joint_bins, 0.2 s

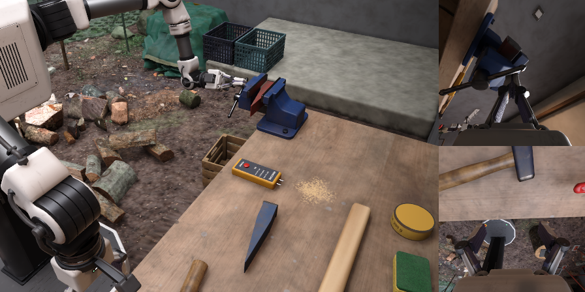R joints 121 0 68 0 -53 0, 679 -249 1000, 0 0 -100, 0 -100 0, 96. L joints 107 71 95 108 -87 -57, 507 601 971, 97 -3 22, -16 60 78, 0. Torso joints 704. Camera 1018 -436 1583, -39 69 -61, 86 50 1

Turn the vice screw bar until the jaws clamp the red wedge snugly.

128 128 128 128 128 128 255 112 118 121 147 136 133 0 128
